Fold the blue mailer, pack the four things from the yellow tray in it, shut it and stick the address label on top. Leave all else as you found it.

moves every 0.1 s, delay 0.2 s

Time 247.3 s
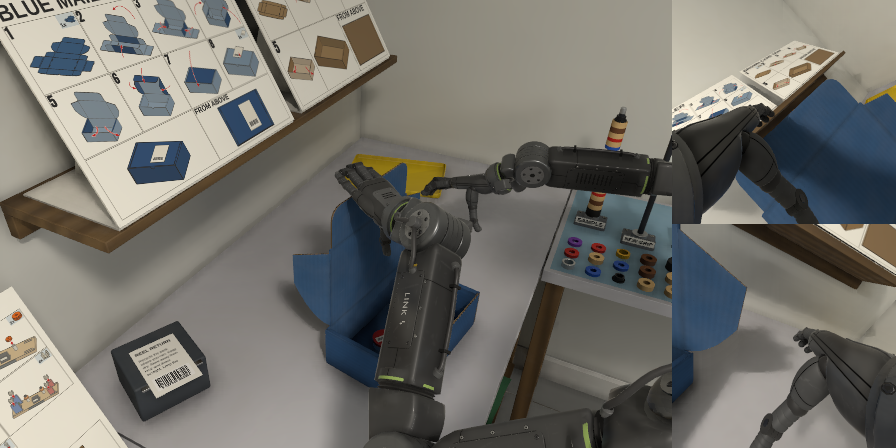C533 R562655501462592490431479570081t513469589i518610590m503610591r489610589l475603573e664616462 L515618442470577557535564432081t513531589i518390589m503389591r489389588l474396571e522638337

R482502458494522516500
R479502452493525520500
R480503454493525520500l500502498
R482506459494523519500
R487511469495519514500 L503503497
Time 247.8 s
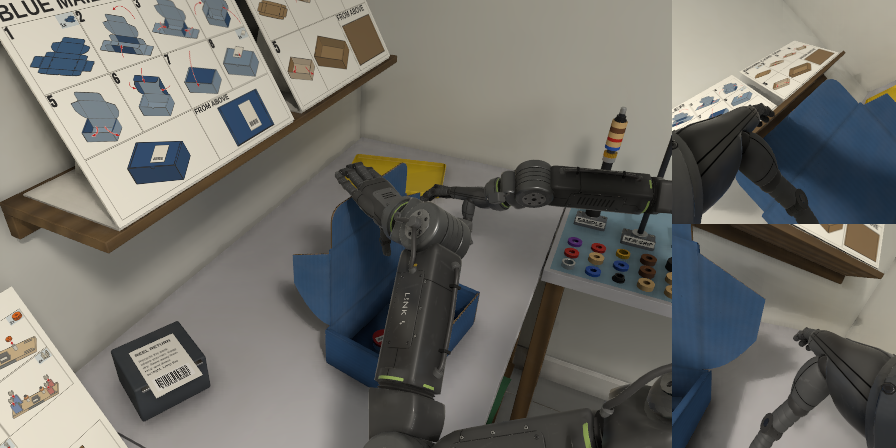C533 R555656489447584495452475584081t513469589i518610590m504610590r489611588l474604571e664628455 L515618442470577557535564432081t513531589i518390589m503389591r489389588l474396571e522638337

R491516477497514510500 L506508494
R494519486498508506500 L510512492
R497521492 L511513491
R499520496 L513511489
R500518498 L515508488
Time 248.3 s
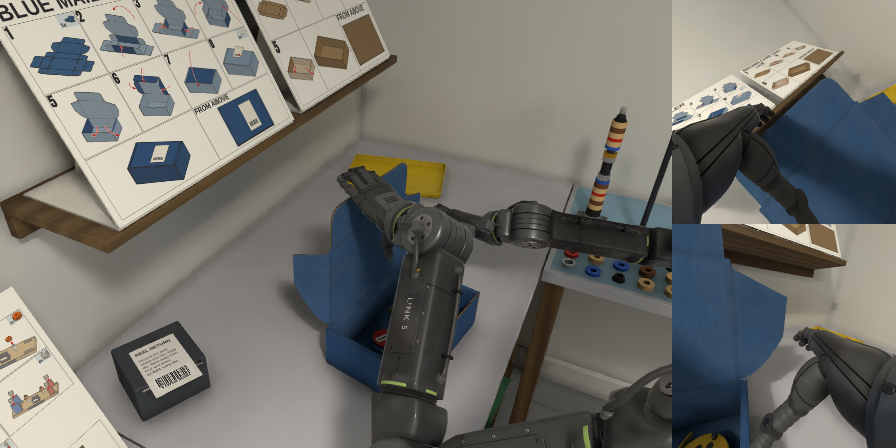C533 R550661479433574503475474593081t513469589i518610590m504610590r489611588l474605569e660642444 L517621441470577557535564432081t513531589i518390589m503389591r489389588l474396571e524640335

R501512499 L517506486
L518505485
R500506499 L517508486
Rt494501501 L516511487i500502502
Rt493501501 L516513487i500503503
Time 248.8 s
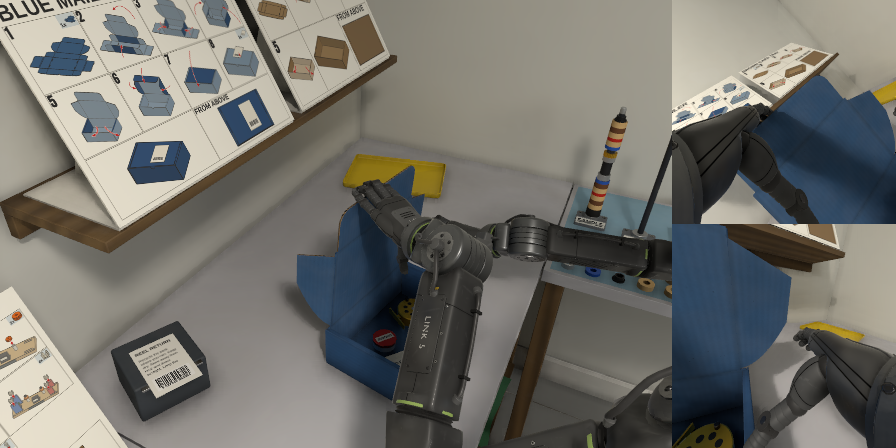C533 R551666479433574502476475594081t519468588i518610590m504610590r489611588l474605569e660644442 L523624436470576557535565432081t513531589i518388588m503389591r489389588l474396571e527644332

R499504498t491501501 L516516486i500505504
Rt490501501 L517525483i500507506
Rt489501501 L516538480i500509507l499499498e514515470
Rt488501501 L517549480i500511509e518517465
Rt487501501 L515558482i499513510e520517464
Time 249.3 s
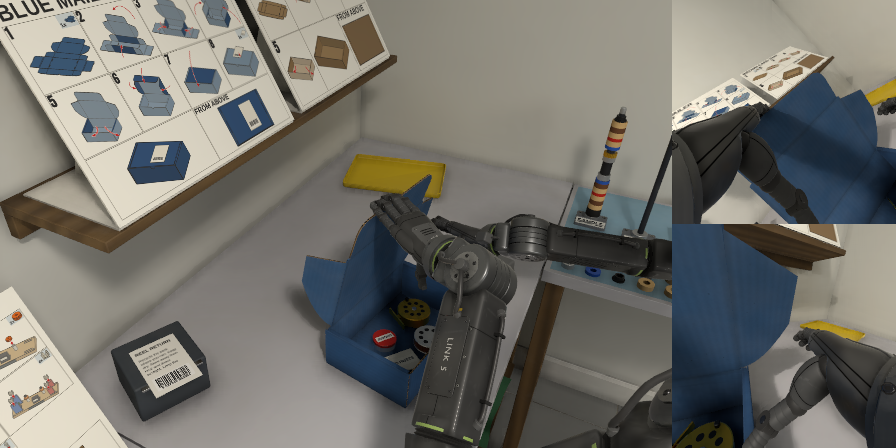C533 R551666479433574502476476594081t518468588i518610590m504610590r489611588l474605569e660644442 L530628430469575558534566433081t513531589i518383584m503389591r489389587l474393568e531649325

Rt486501500 L508555490i498513510l500501502
Rt485501500 L501547497i499510507m500501501
Rt485502500 L491537506i498509506
Rt485502500 L481530513m500503502
Rt486502500 L474522519i498504502
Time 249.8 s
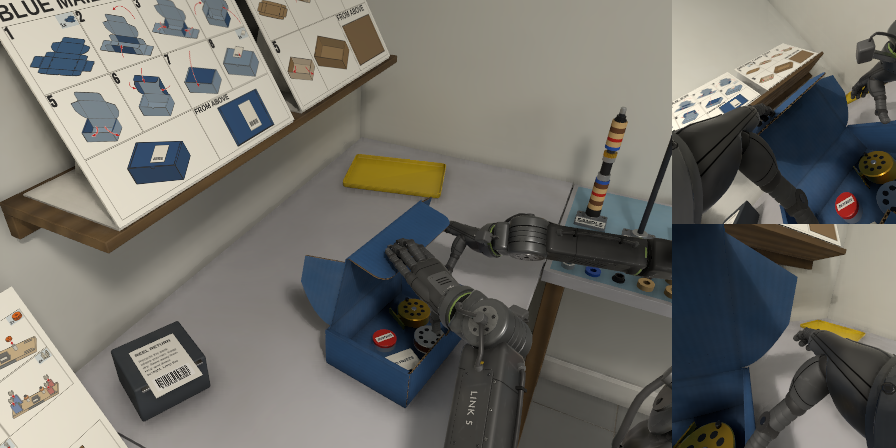C533 R550665479433574501476477594081t516468589i518610590m504610590r489611588l474605569e660643443 L535646425469576558535565433081t513531589i519392592m504387589r489388587l474395570e538654315

Rt484502500 L472516521i499501500m499504502
Rt484503500 L487506510i500496497m499504503r500502502
Rt483503500 L507499493i501493496m499504503r500503502e500500495
Rt485503500 L521500472498501498500i501494496m499504503
Rt484503500 L524505457495503497500m499504502
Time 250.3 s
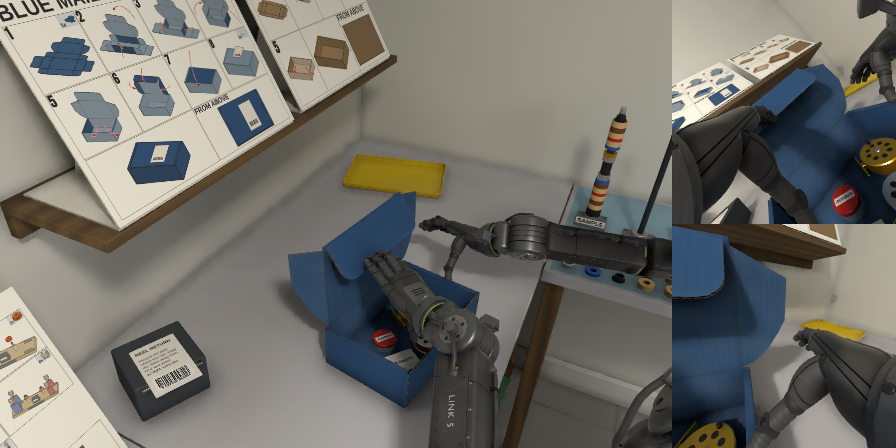C533 R550665479433574501476477594081t515468589i518610590m504610590r489611588l474605569e660643443 L527653431470576557535565432081t513531589i517395593m504388590r490388587l474394569e537653317

Rt485503500 L510506447493505494500r500500501
L493503443490508493500m500499499r500499500
L474496443489511491500e452451441
Rt484503501 L462489447487514491500m501497499
L451481455486516490500
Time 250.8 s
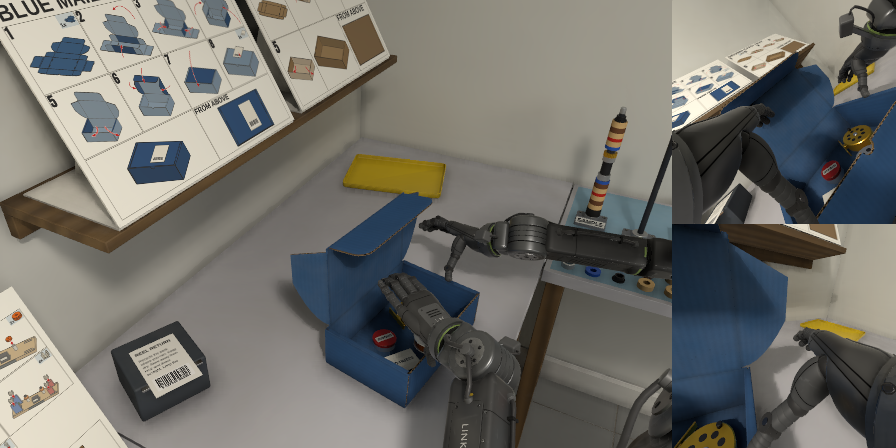C533 R550665479433574501476477594081t515468588i518610590m504610590r489611588l474605569e660643443 L531655414477582553534558426081t513531589i518390590m503391592r490389588l474394569e531648299

Rt484503501 L446473464485517490500m500499499
Rt483503501 L441466476484518490500
L440460488484518491500
L441455506486519492500
L446454522487520493500
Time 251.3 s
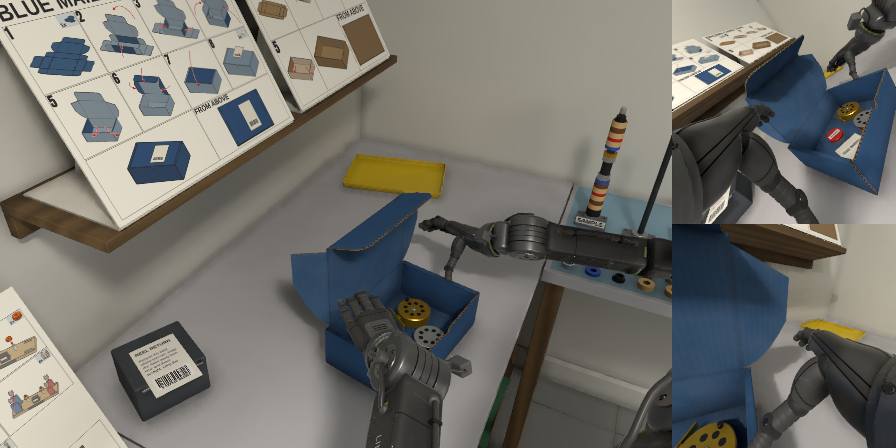C533 R550665479433574501476477594081t514468589i518610590m504610590r489611588l474605569e660643443 L513648399498593538522537410081t513531589i518390590m503389591r490389588l474394569e510617287

L454458538488521495500
L464464549489521496500
Rt484503500 L477475559491519498500
Rt485503500 L488486563493516499500
L497495551495511500500
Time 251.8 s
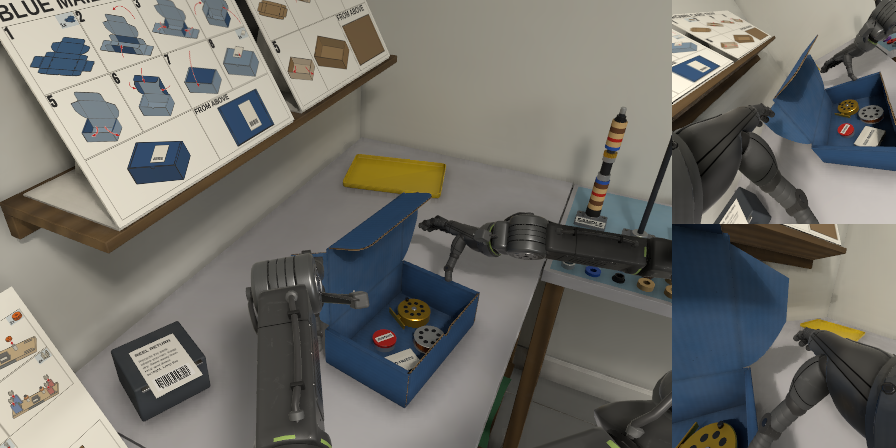C533 R550665478433575501476478594081t514468589i518610590m504610590r489611588l474605569e660643443 L494633409513597519499519402081t513531589i518390590m503389591r490389588l474394569e501608310

Rt486503500 L501499531
L501500513
hold
Rt485503501
hold
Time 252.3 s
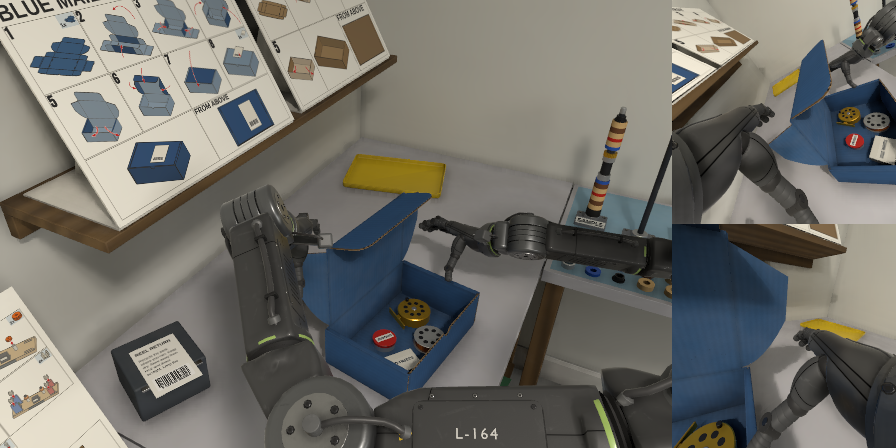C533 R550665479433574501476477594081t515468588i518610590m504610590r489611588l474605569e660643443 L492631423516598511487514402081t513531589i518390590m503389591r490389588l474394569e502606327

Rt485503501
Rt484504501
L501500501
L501500502
Rt483504501
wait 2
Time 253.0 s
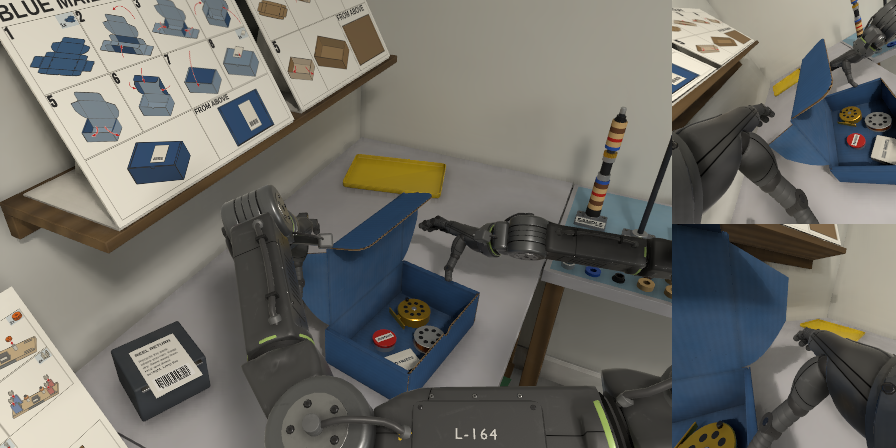C533 R550665479433574501476477594081t514469588i518610590m504610590r489611588l474605569e660643443 L492631424516598512487514402081t513531589i518390590m503389591r490389588l474394569e502606327

Rt483504501
hold
Rt482504501
L500505500
Rt482504502 L498516500
L497527501
Rt482504501 L496534501
Rt481504500 L496532499501498499500
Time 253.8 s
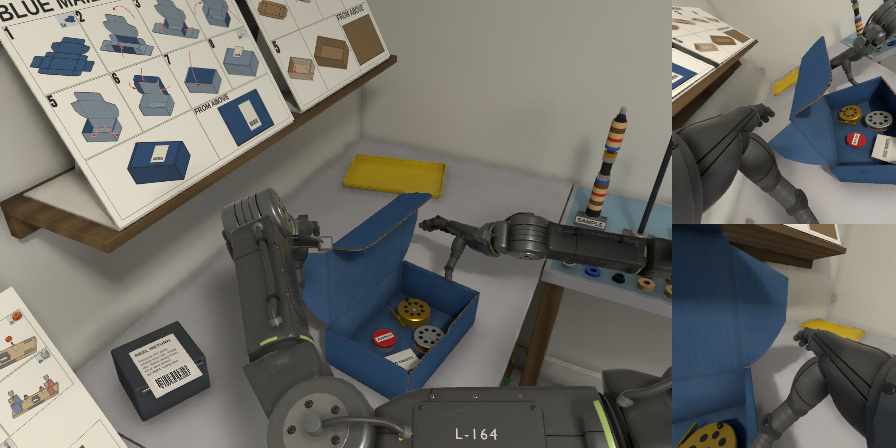C533 R550665478433574501476478594081t514469590i518610590m504610590r489611588l474605569e660643443 L491635424516598512487514402081t513531589i518390590m503389591r490389588l474394569e502608327

L497524492501493495500
Rt483504500 L497514486501487492500
L498507482501484490500
Rt484504500 L501504482501482489500
L504503484502482489500e499503471
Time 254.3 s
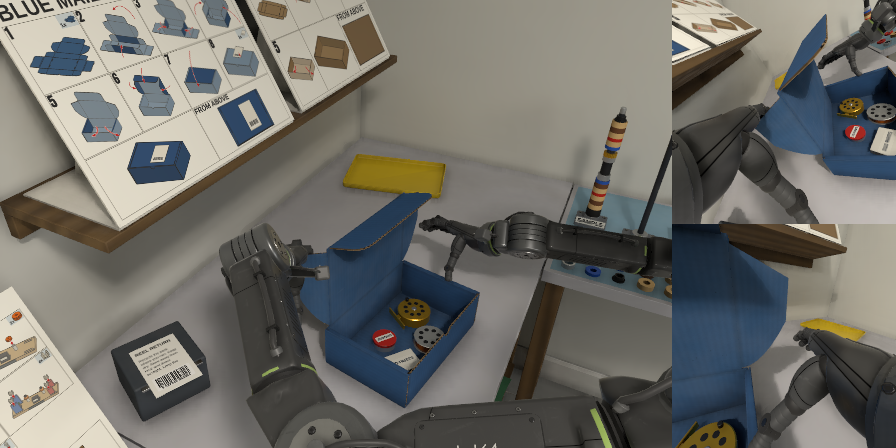C533 R550665479433575500476478594081t514469589i518610590m504610590r489611588l474605569e660643443 L490644420522596515500516401081t513531589i518390589m503389591r490389588l474394569e503613323

Rt485503500 L507503486502481489500
L509502488502481488500
L510502488502481488500
L510502489502481488500
L511502489502480488500
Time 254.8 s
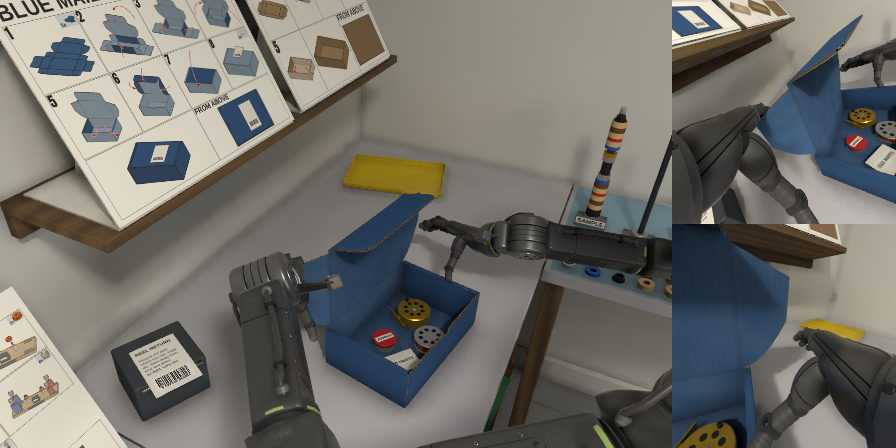C533 R550665479433574501476477594081t514469589i518610590m504610590r489611588l474605569e660643443 L493644416530592524525516405081t513531589i518389589m503389591r490389588l474394569e503614312

Rt484504501 L513502491503480488500i499501501
Rt483504501 L515502492504479487500
L516501493504479487500
L517501494505478487500
Rt483504501 L517501494505478487500i499502502
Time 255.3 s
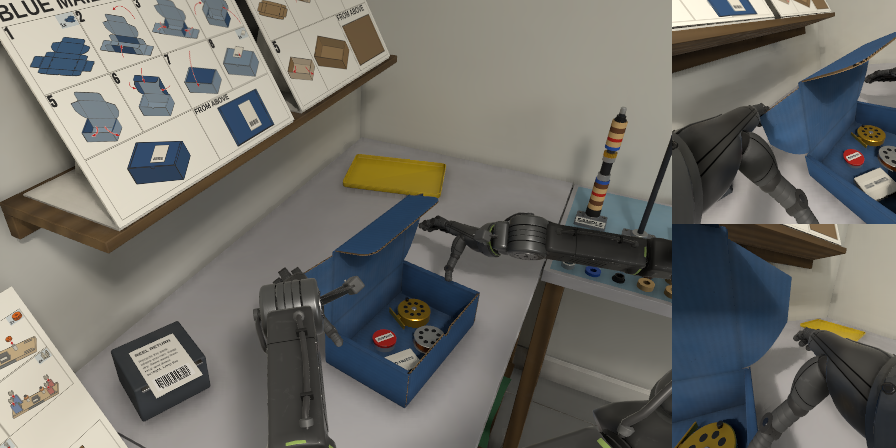C533 R550665479433574501476477594081t514469588i518610590m504610590r489611588l474605569e660644443 L498645412537585538556513418081t513531589i518389589m503389591r490389588l474394569e505616303

L517501495506479488500
Rt482504501 L517502496507480488500
L517503497507481489500
L517503498508481489500i500501500
L517503498508481489500
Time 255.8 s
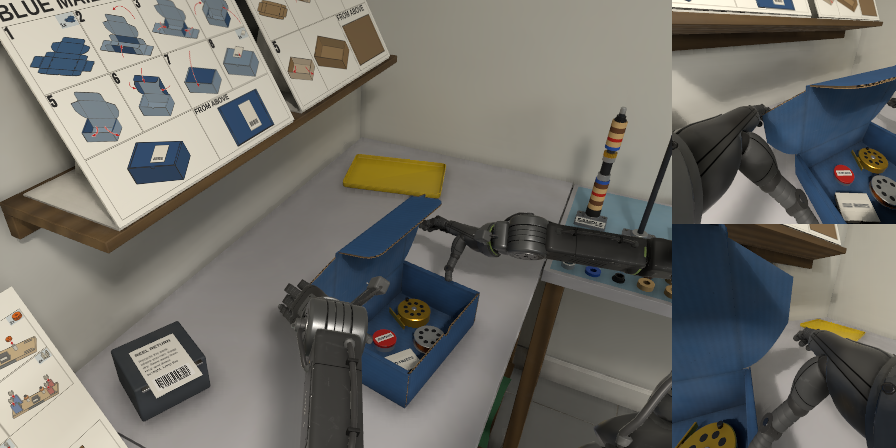C533 R550665478433574501476477594081t514469589i518610590m504610590r489611588l474605569e660643443 L504645411537576554576509435081t513531589i518390590m503389591r490389588l474394569e509621297

L518504499509481489500
L519504499509482490500e519527497
Rt482504500 L522504499508484492500
L524504499507486493500i500499500
L526504499507487494500
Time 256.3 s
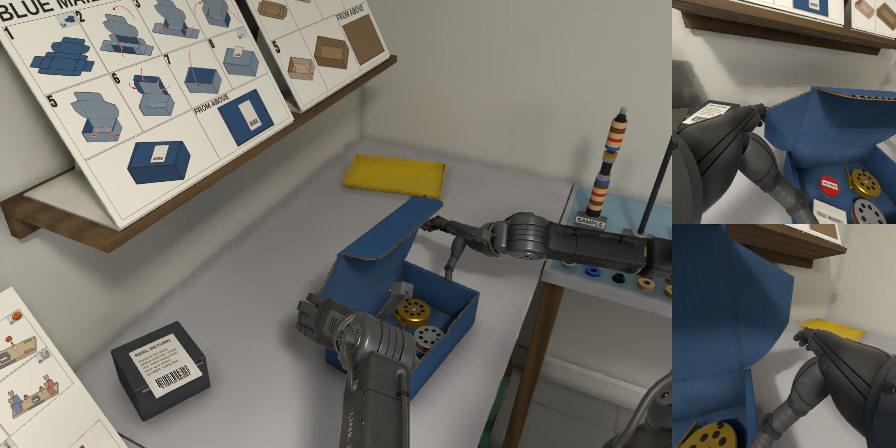C533 R550665478433575501476478594081t513469589i518610590m504610590r489611588l474605569e660643443 L511646411531564570590504457081t513531589i518391590m503389591r490389588l474394569e515631295

L523504500506489495500
Rt482504501 L516502500504492496500
hold
Li500501500
L501500501500500500500
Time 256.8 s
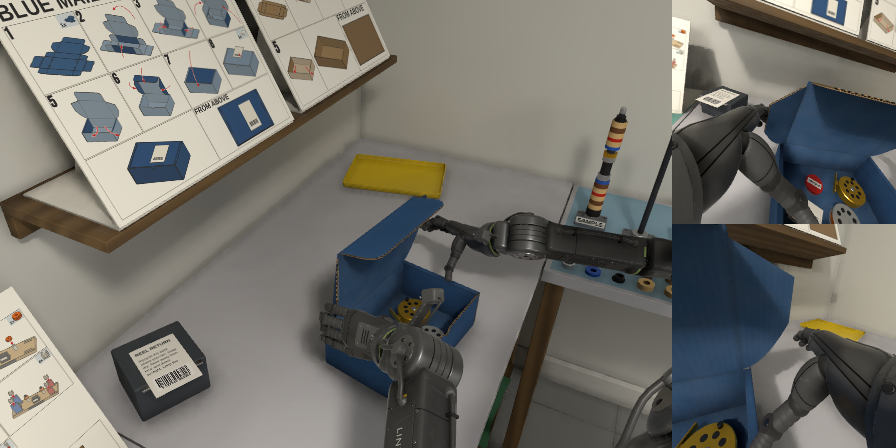C533 R550665478433574501476478594081t513469589i518610590m504610590r489611588l474605569e660643443 L518647411525557578595500470081t513531589i518389590m503389591r490389588l474394569e523640296

Rt482504500
hold
L506502501i500501501
L518507503
L528508505499501500500
L533504509499503500500
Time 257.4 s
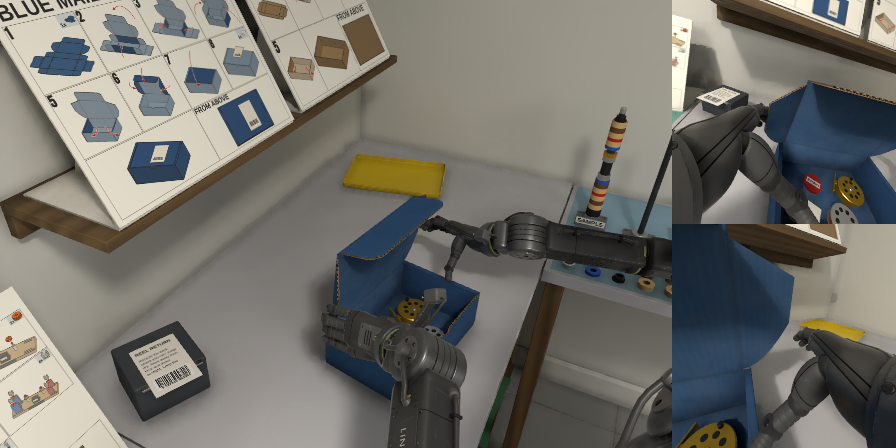C533 R550665478433575501476478594081t513469589i518610590m504610590r489611588l474605569e660643443 L520648411525557578595500470081t513531589i518390589m503389591r490389588l474394569e524641296

L531499514499505500500
L526497521500506500500
L520496526500506500500e499504528
Rt482504500 L513496530500506500500i501503502
L507496531
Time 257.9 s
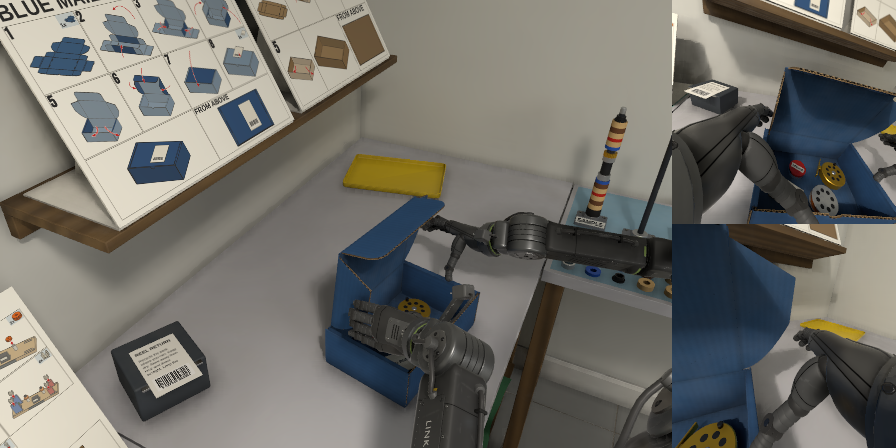C533 R550665479433575501476478594081t513469589i518610590m504610590r489611588l474605569e660643443 L531648417529558576593500464081t513531589i517389589m503389591r490389588l474394569e527646304

L502497530500503500500i502503503
L500498520i502503503
L500499500500500500500
L499500480500498500500i502502501
L494500468500497500500
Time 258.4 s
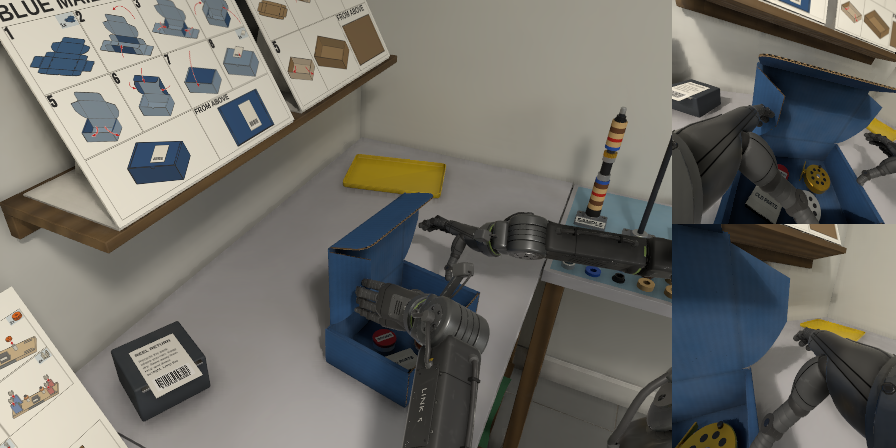C533 R550665479433575501476478594081t513469588i518610590m504610590r489611588l474605569e660643443 L531647425531558575592500462081t513531589i517391591m503389591r490389588l474394569e526646313

Rt482504501 L483501464500496500500
L470500463500496501500i501499500e490482458
Rt483504501 L460501468498492503500i501499499e489481465
L456502479494486509500i500498499
Rt483503500 L456504490490481515500i499499499
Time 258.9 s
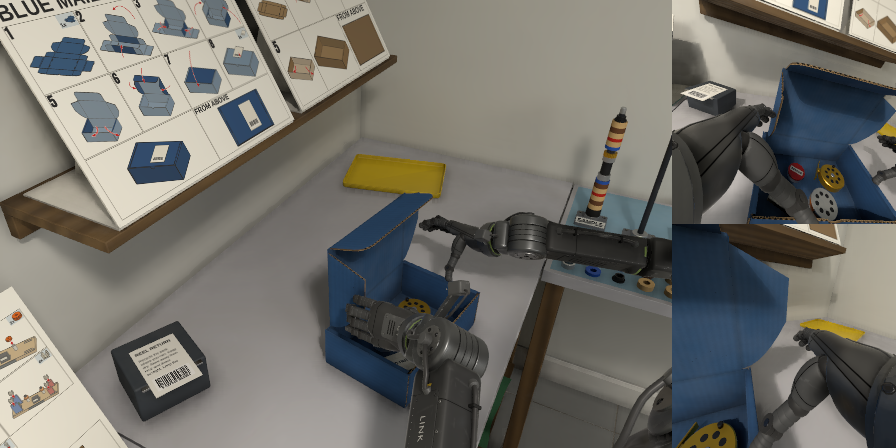C533 R550665478433574501476478594081t513469589i518610590m504610590r489611588l474605569e660643443 L522647411525558577595501468081t513531589i519391591m503389591r490389588l474394569e524642299

L457505498487477519500
L460509503486477519500
L465516507487479517500
R500498501503499501500 L472524511490483514500
R499480503500497503500e503489511 L481532514493488510500e509511525
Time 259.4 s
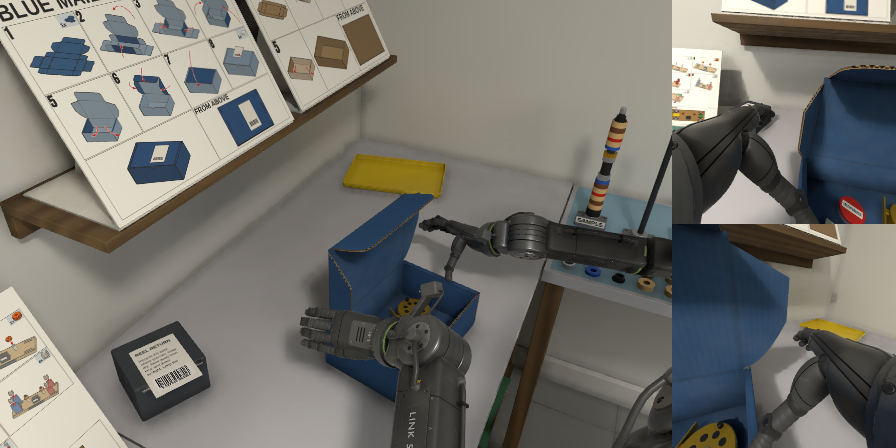C533 R550665479433575500476478594081t513469589i518610590m504610590r489611588l474605569e660643443 L506650410493571570598518491081t513531589i518390590m503389591r490389588l474394569e524644305

R497465505496493505500 L489535514e509509518
R495458508489489508500 L495532510
R493460508482484510500t510498500 L499527505
R492467509477481511500t514497500 L500522501
R492474510478482511500t513498499 L501517500
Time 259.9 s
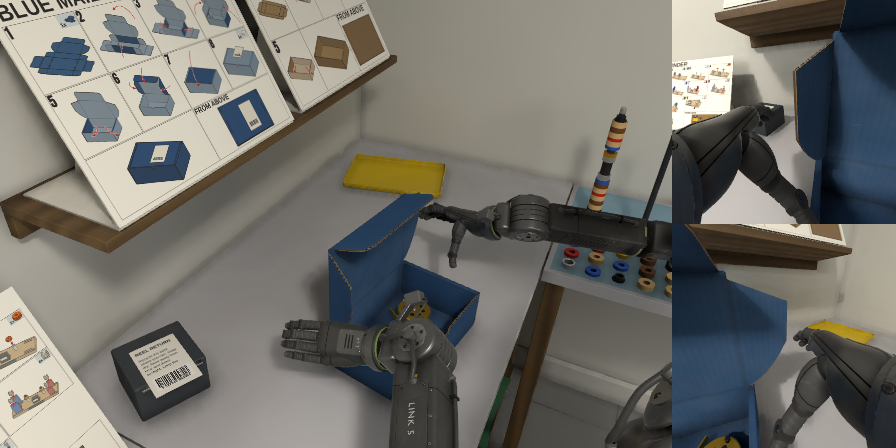C533 R548655480430570487468485594081t499471589i518610590m504611590r489611588l474605569e661635450 L500663415480574564597526500081t513531589i518390590m503389591r490389588l474394569e528647311

R496482509484488508500t507499499
R498489506 Lt496499501
R500495503 Lt493499501
Lt492499501
Lt490499501
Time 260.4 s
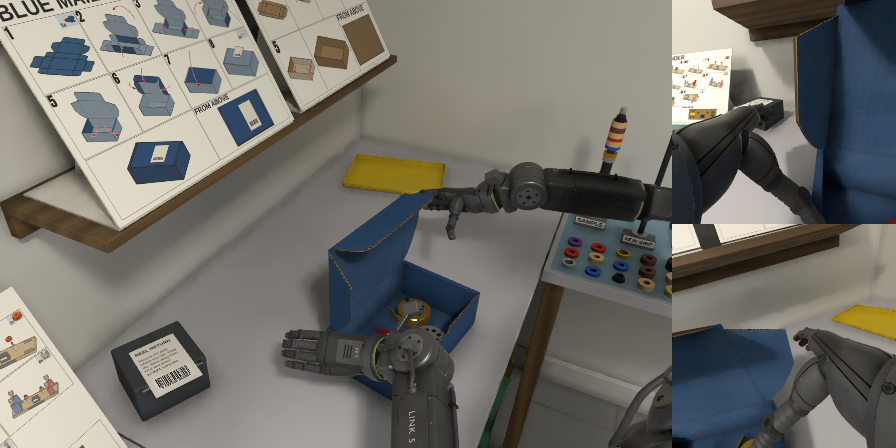C533 R546648482428558462454500589081t512469588i518610590m504611590r489611588l474605569e661625457 L500666415482574565597524500081t519532588i518390590m503389591r490389588l474394569e529648311

L501505500t489498501
R502500493 Lt488498501
R506501480500501501500 Lt487498501
R515503467 L501505500
R526503459500499501500
R533503457500497500500 Lt486498501
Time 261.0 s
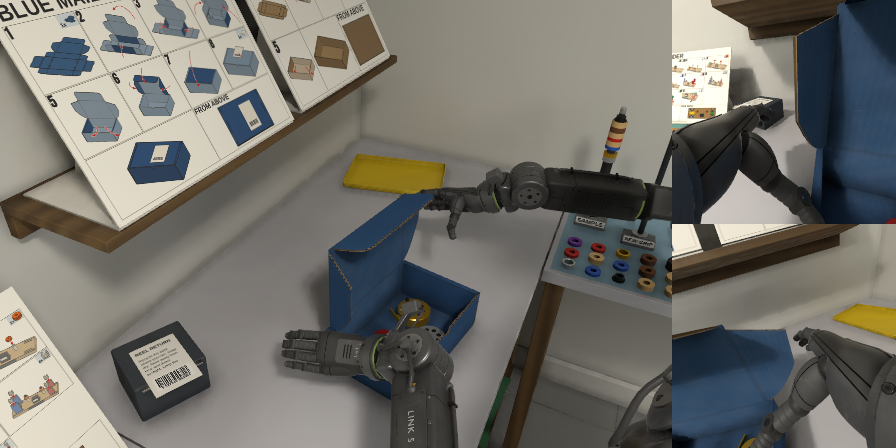C533 R547648479427557462454500589081t513469588i518610590m504611590r489611588l474605569e664626456 L500666415482574565597523500081t518532588i518390590m503389591r490389588l474394569e529648311

R531503458500495500500
R523504458500494500500 Lt485497501
R513504458500493500500i502497503m500499501
R505502459500492500500i502496504 Lt485497501
R500498463500492500500i502495504m500499502
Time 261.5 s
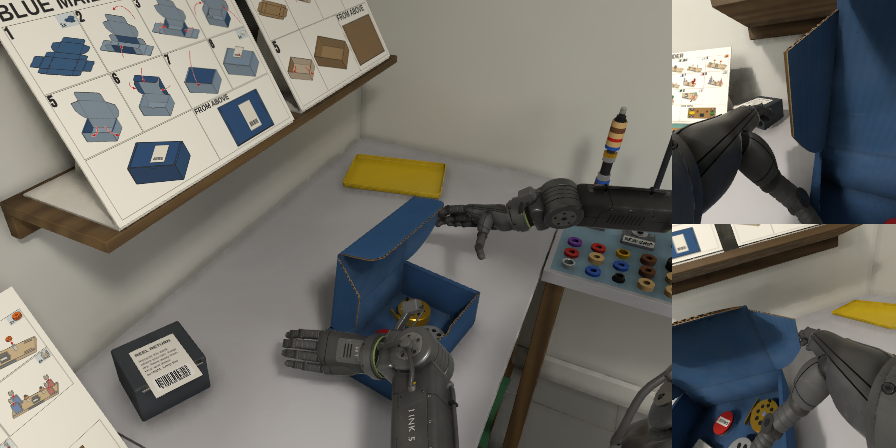C533 R558649464428557461452499588081t513469588i516613587m503612590r489611588l474605569e676626451 L501665415482574565597523500081t516532588i518390590m503389591r490389588l474394569e529648311

R494496467499492500500m500499501
R486494470500492500500i502495503 Lt484497501
R479494474500493500500i502496503m500500499 Lt484497502
R474495480500494500500 Lt484497502
R471496485e470511504 Lt483497501
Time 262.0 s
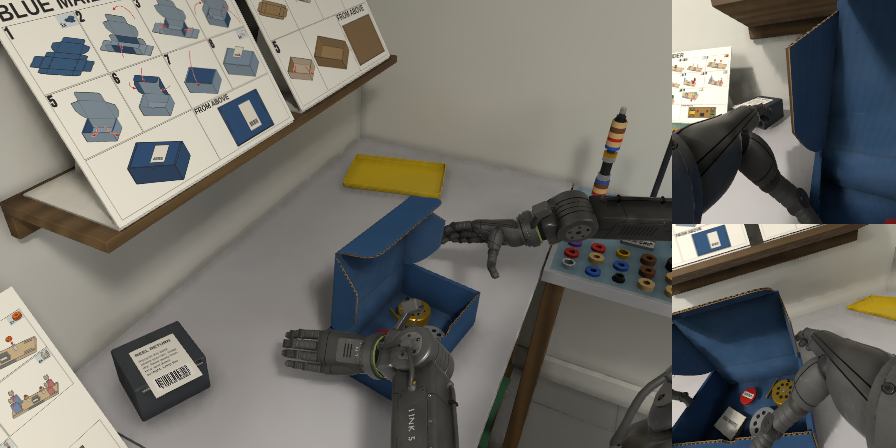C533 R557648451432557454444499583081t513469588i517610590m503610591r489611588l474605569e674629450 L501665415482574565597523500081t516532588i518390590m503389591r490389588l474394569e529648311

R471497491500497500500e470510504 Lt482496501
hold
R500499500500500500500i502498501 Lt481496500
R519500506500502500500
R529500514500503500500i502500500
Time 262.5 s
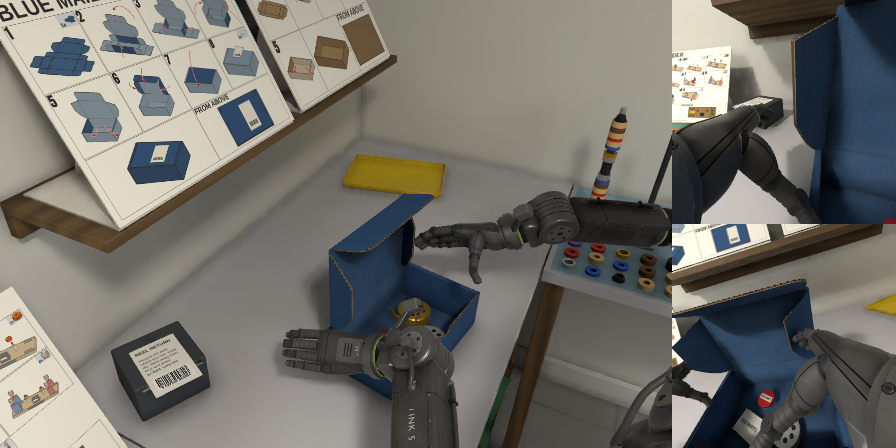C533 R548647446434557451440500580081t513469588i518608591m503611590r489611588l474605569e665632451 L501665415483574565597522500081t515532589i518390590m503389591r490389588l474394569e529648311

R531500525500503500500 Lt481496501
R528500538500504500500i501502499 Lt481496501
R522500541500504500500i500502499
R514500530i499502499 Lt481496500
Ri498501499 Lt481496500
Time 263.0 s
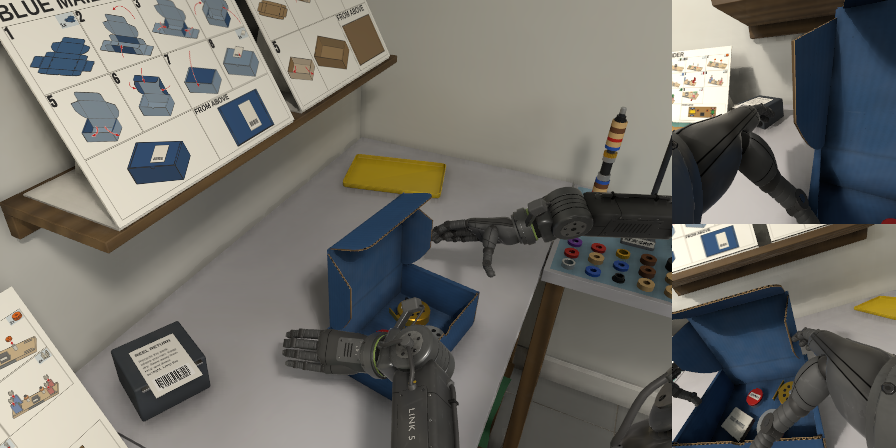C533 R558647454432557453443500582081t513469588i520609591m503611590r489611588l474605569e676624453 L501665415483574565598522500081t514531589i518390590m503389591r490389588l474394569e529648312

hold
R500500501 Lt481496500
hold
hold
Lt481496500
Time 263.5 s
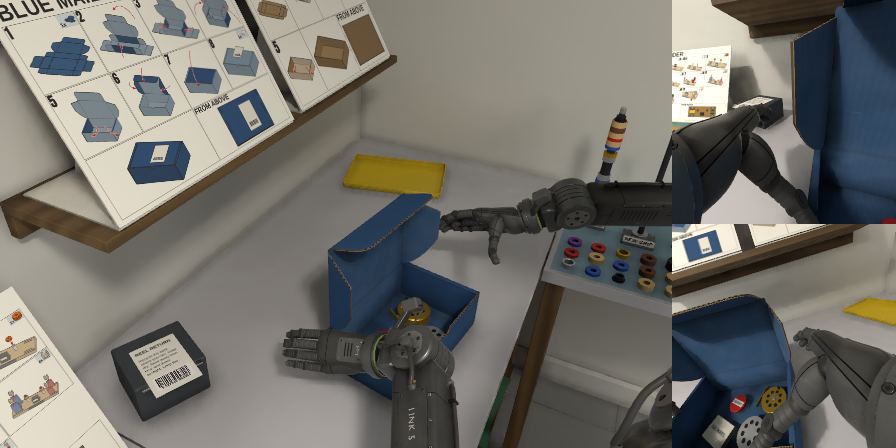C533 R560647460431557455445500584081t513469588i518610590m503611590r489611588l474605569e678621453 L501665415483574565598522500081t513531589i518390590m503389591r490389588l474394569e529648311

R500497505503496497500t500505505i500495504m500495505r500494505l501496504 L499499498499502504500t494494505i500505504m500505504r500506505l502504505
R503492520509488493500t500510509i500490509m500490509r500488509l502492509 L499482495498506503500t498490509i500510508m500511509r500512509l502509510
R505486535515480489500t500511509i500489509m500488509r500487509l502492509 L499466490497512502500t499488510i500511509m500512509r500513509l502510511e478481484
R507480545519475486500i500487508m500487508r500487508l501492508 L500456485496519500500t500490507i500512508m500512508r500513508l501511510e469469475
R505477544520473486500t500505503i500486508m500487507r500488506l501490508 L502456480495525497500t501494503i500513508m500512507r500513506l501511508e464459466
R499477538521471488500t500503502i500486506m500488505r500488504l500490508 L503461476494531494500t501496502i500514506m500512505r500512504l500509506
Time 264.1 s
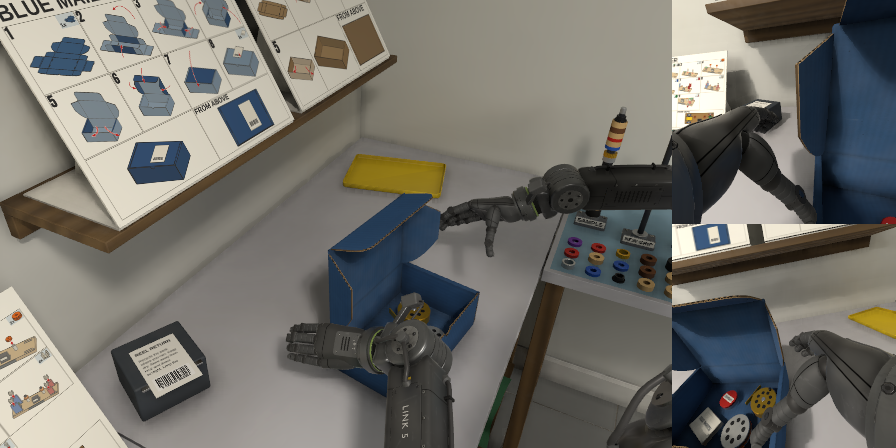C533 R561645469445568452432496573081t513479598i518598599m503598600r489597598l476597579e676612459 L501658413489576564597522490081t512521598i518402599m503402600r490403598l476406581e524644308

R490479531521469489500t500505503i500490504m500489503r500490502l500492505 L503465475493534493500t500495503i500511504m500511503r500509502
R479482524521469491500t500506503i500498501m500496500r500497501l500495503 L502467476492535493500t500494503i500503501m500504501r500504501l500502501
R469484516521469493500t500508503i500498500m500497500r500498500l500497502 L500469481492535494500t500493503i500502500m500504500r500502500
R461487506521470494500t500506503i500498500 L497472489491534497500t500494503
R454489495521471495500r500498500 L492474500491533502500
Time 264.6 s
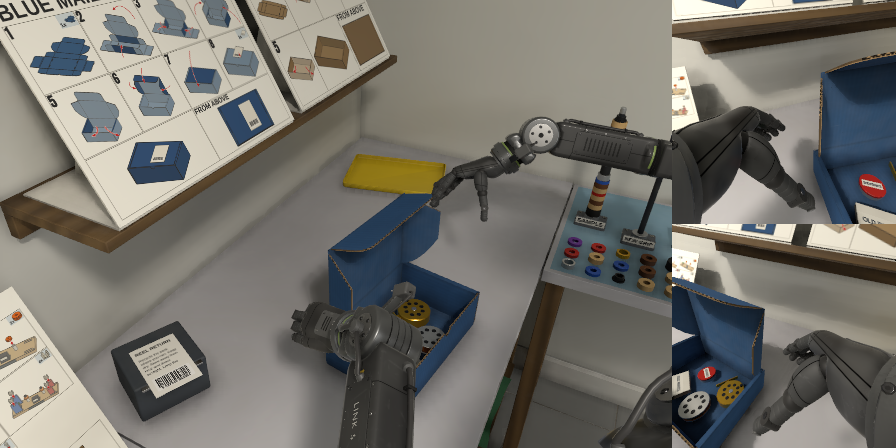C533 R558638482475587458408492539081t513488602i518585605m503585605r489585602l477583588e660611464 L503645405520582553585512449081t513512602i518415605m503415605r490416602l477414587e511624294

R449492483520473496500t500503501 L488477512490533508500t500497501l500496498
R453494478517477497500t500505501 L487481523490532512500t500497501
R468496482t500508502i500496501m500498500 L489484534490531515500t500496501l500497498
Rt500502500i501500500m500499500 L495487543491529516500l500506503
Ri500501500 L505490552492527516500t500498500
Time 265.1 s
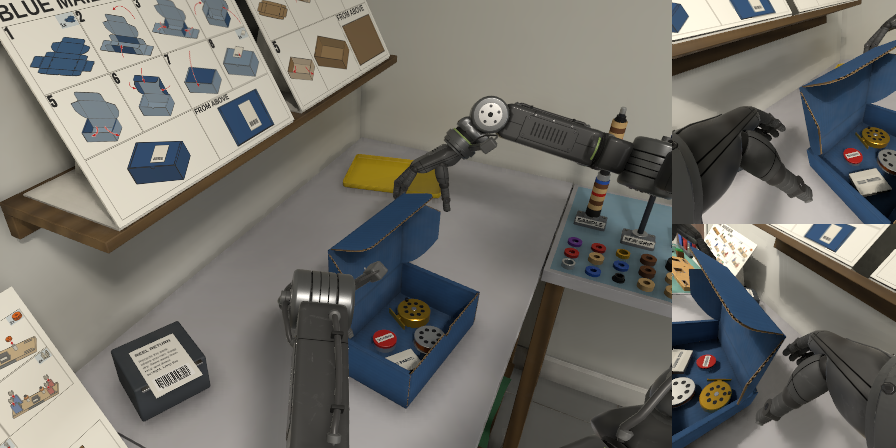C533 R540636478492597475400493503073t513497605i518581606m503583605r489584602l476583588e637610465 L498637410530592527551509414076t513506605i518417605m503417605r490416602l477411585e504614302

Rm500501500 L511493550494522514500
L511496535
hold
L502499505500502502500
hold
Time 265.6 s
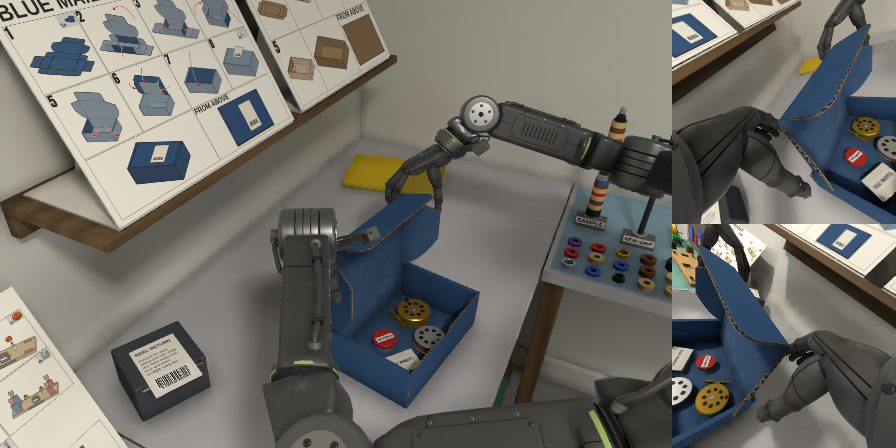C533 R540636478492597476400492502075t513495604i518583606m503583605r489584602l476583588e635609465 L500636424522597514529508405075t513505604i518417605m503417605r490416602l477419589e503612322

hold
hold
hold
hold
R501500499 L501499498
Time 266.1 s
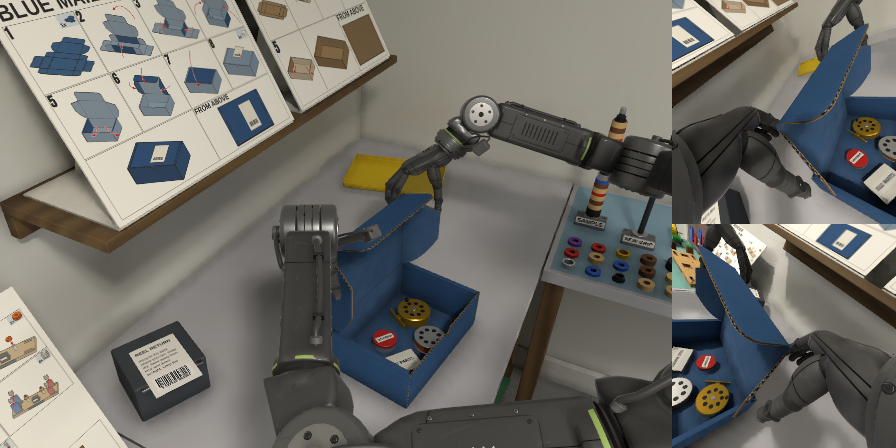C533 R540636478492597476400492502076t513495604i518583606m503583605r489584602l476583588e635609465 L500636425521597515528508404075t513505604i518417605m503417605r490416602l477419589e503612323

hold
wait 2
R496499490500495501500 L509500507500505501500
R490499480500489501500 L516500515500510501500
R485498471500485501500 L523500523500514500500
R485499469500483502500 L525500523502516500500e505500526
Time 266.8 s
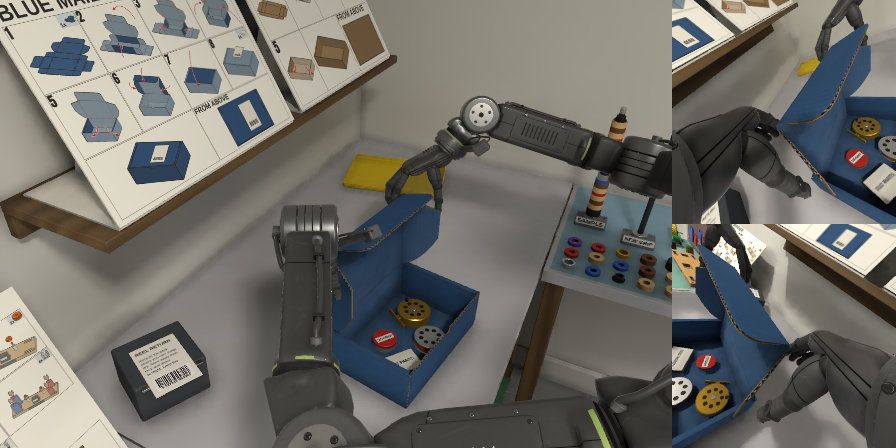C533 R539636476492597476400492500076t513495604i518583606m503583605r489584602l476583588e634610465 L501635425521597514526508404075t513505604i518417605m503417605r490416602l477419589e503612325

R499502469499484508500 L528503510508516501500e504507506
R515506470498486514500 L532506494514514502500
R528511471499489520500e546524497 L534511480519511505500
R534515472501491523500t500502501 L535515474521509508500t501498500
R534520474504492524500i501499500 L533520473522508510500t501498501
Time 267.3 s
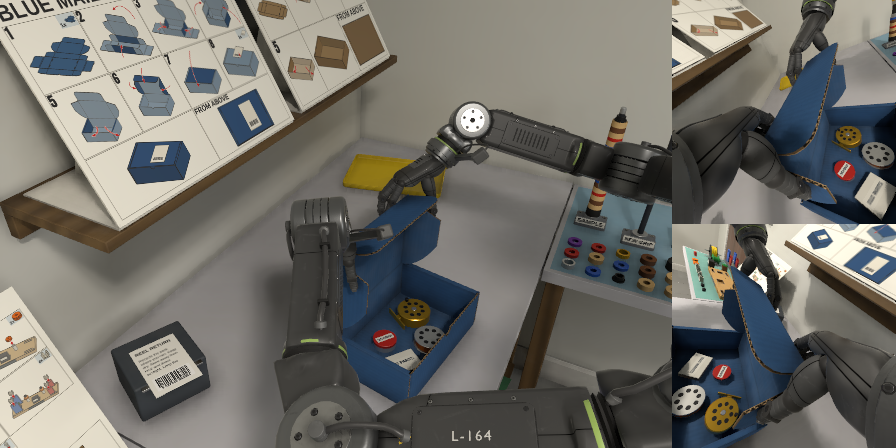C533 R537637465489596474404483479077t512494604i517584606m503583605r489583602l476583588e637615464 L511637430523596518506517402076t512506604i518417605m503417605r490416602l477419589e505616325

R531522477505493523500t501503501 L530522476521507511500
R522518484504495517500 L522518482515505508500t501498501
R513511491t501505501i500498500m500499500r500496500l500497501 L513511490509503505500
Rt500509502i500495501m500497500r500495500l500496502 Lt500497500
Rt500513502i499492502m500496500 Li500501501
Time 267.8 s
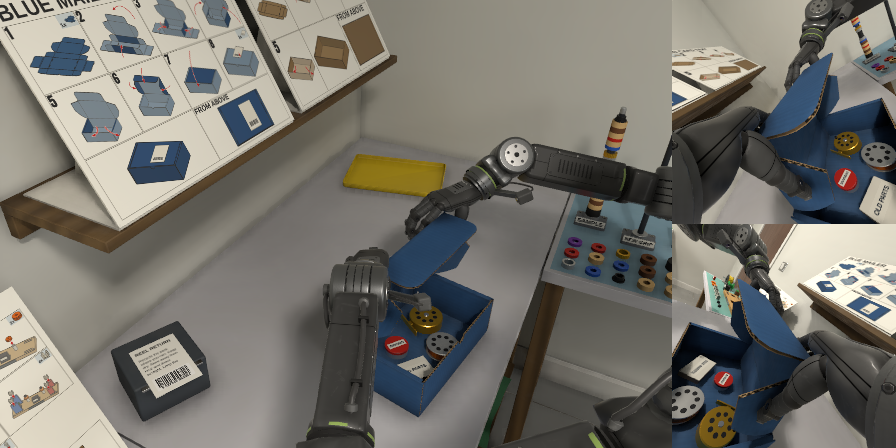C533 R548643457464590476415458469075t512495605i518583605m503583605r489583602l476583588e655623460 L522643422513590540494542409076t513505605i518416605m503417605r490416602l477419589e508624310

Rt500509501i500494501m500498500
Rt500504500i500494501m500499500r500499500 Li500502501
Rt500500499r500499500
R503501498t500497499i501499500r500498500l500499500 L502501498501501500500i500502500
R508505494501500502500 L506504495502502500500
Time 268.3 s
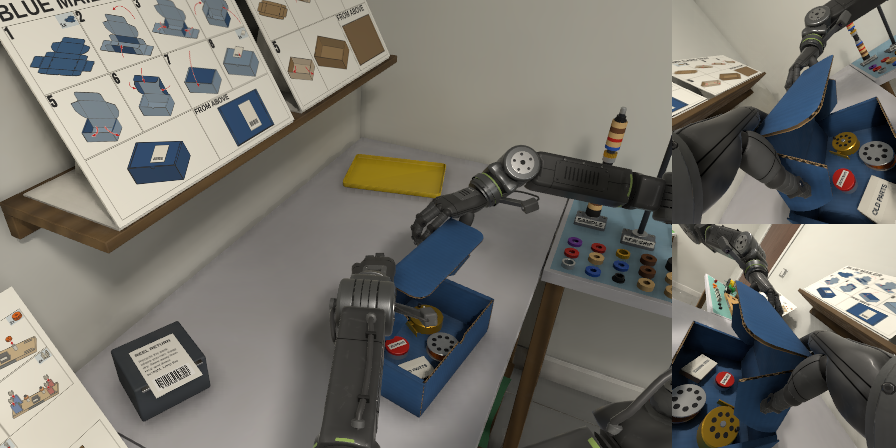C533 R549644456463590476416456469065t512503606i517580606m503580605r489578602l476579590e655623460 L523644422513590542492543410075t513504604i518416606m503417605r490416602l477419589e508624309

R512510491501500503500t500498500r500498500l500499501 L510508492504504501500
R516514488500498505500t500498500 L514512489506505501500
R516516488499496506500 L515515488507506501500i500501500
R515517488498494506500i500498500 L514516488506507500500
R512516490498494505500t501500500i500499500m500501500 L512516490505506499500
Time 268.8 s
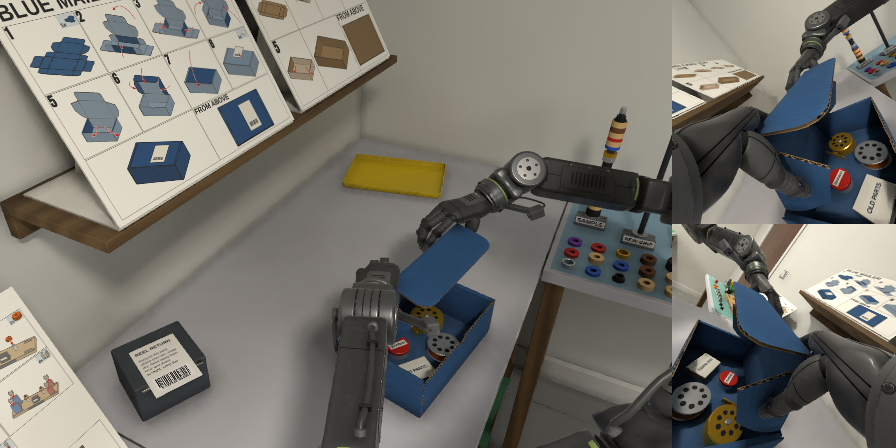C533 R553648454459588476418453467070t512498605i517582605m503580605r489576602l476578591e661625458 L526647419514588546488548413074t512504604i517417605m503417605r490416602l477419589e509626305

R508511493
R505506496 L505506496502502500500t501499501
R502502498500499501500t501500500 L502502498501501500500
hold
R501500499 Lt501499500
